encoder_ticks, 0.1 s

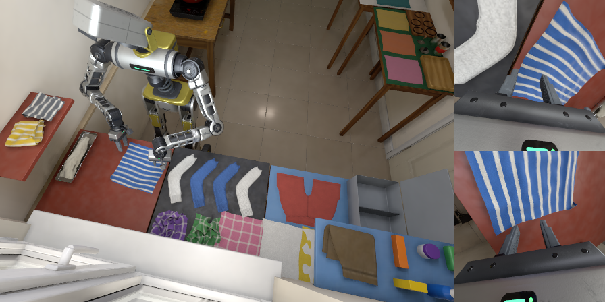R joints 15 38 -51 126 15 -87 -32, 362 -142 848, 42 4 -91, 91 1 42, 43. L joints 31 30 -48 105 45 -89 70, 410 103 852, 11 -20 -97, 30 -93 23, 45. Torso joints 475. Base. Camera 780 551 1980, -43 -9 -90, -24 97 2
2215,2482,1471,3478,2224,1061,1688,43,2396,2388,1497,3248,2562,1032,2839,45,475,0,0,2048

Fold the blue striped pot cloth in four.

2237,2465,1477,3455,2253,1038,1679,47,2439,2385,1455,3220,2575,1033,2761,45,475,0,0,2048
